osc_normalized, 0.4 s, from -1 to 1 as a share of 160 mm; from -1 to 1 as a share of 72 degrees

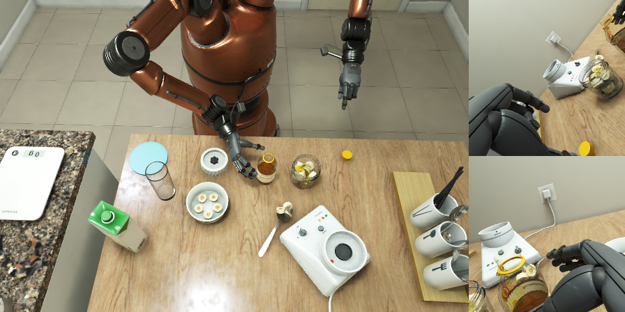R 500 -335 103, 81 44 -40, 50 -87 5, 81, tips 13 -11 103, 18 89 104, 3 90 105, -11 90 102. L 553 -16 170, 25 -30 -92, -60 70 -39, 40, tips 13 -3 105, 13 -75 106, 5 -36 62, -8 -34 55. Camera 796 -704 921, -38 34 -86, 68 73 -1

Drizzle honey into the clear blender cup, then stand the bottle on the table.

[-0.172, -0.088, 0.283, -0.076, 0.127, -0.011, -1.00, 0.000, 0.000, 0.000, 0.000, 0.000, 0.000, 0.000, 0.000, 0.000, 0.000, 0.000, 0.000, 0.000, 0.000, 0.000, 0.000, 0.000, 0.000, 0.00, 0.000, 0.000, 0.000, 0.000, 0.000, 0.000, 0.000, 0.000, 0.000, 0.000, 0.000, 0.000]
